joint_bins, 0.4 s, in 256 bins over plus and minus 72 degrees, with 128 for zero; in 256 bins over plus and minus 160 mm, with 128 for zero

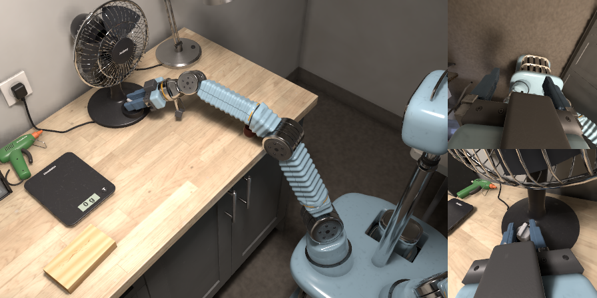R joints 38 4 -42 58 34 42 -39, 260 -835 968, 53 -74 -42, -81 -58 0, 31. L joints -23 12 2 62 -20 114 18, 425 202 932, 0 0 -100, 0 -100 0, 94. Torso joints 235. Camera 899 99 2006, -49 -42 -76, -64 76 -1

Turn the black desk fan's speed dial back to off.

128 128 128 128 128 128 128 70 128 128 128 128 128 128 128 255 128
